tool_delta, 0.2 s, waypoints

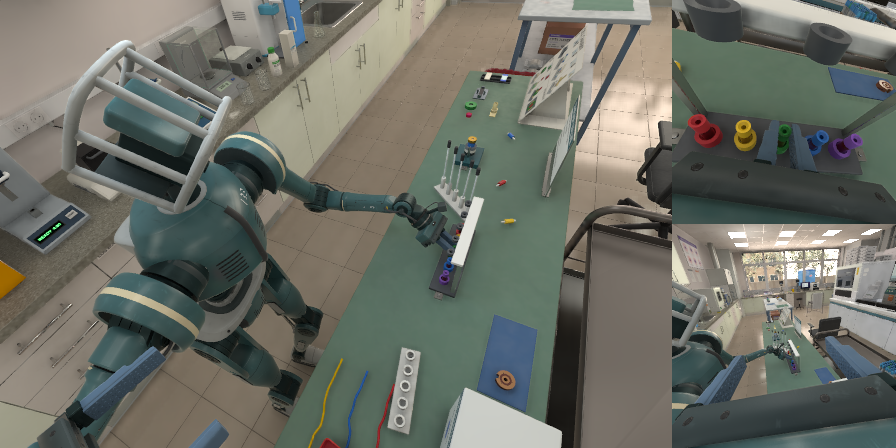R -190 321 79, 62 10 78, 78 -15 -60, 110. L 269 868 610, 70 56 -45, -54 0 -84, 16. Base. Camera 924, -9 75 65, 99 12 0

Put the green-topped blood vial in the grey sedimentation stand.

R500500500 L500500500500500500511 B500500500
